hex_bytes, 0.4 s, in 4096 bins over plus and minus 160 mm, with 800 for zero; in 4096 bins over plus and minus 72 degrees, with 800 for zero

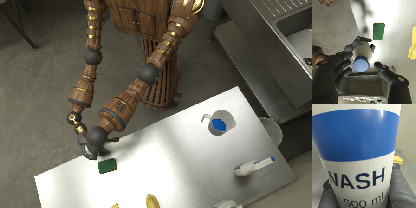R -361 1172 157, 52 22 -82, -78 -27 -57, 15, tips 0 -20 142, 23 12 144, 0 12 144, -23 11 143. L -329 1016 183, -34 94 3, 8 6 -100, 57, tips 0 34 145, 23 -36 146, 0 -41 146, -23 -37 146. Camera 2191, -4 94 35, 100 5 0

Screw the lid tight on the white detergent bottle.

800800800800800800FFF8008008008008008008008008008008008008058017B680080080099F80080080080080080080082F7FC800800800
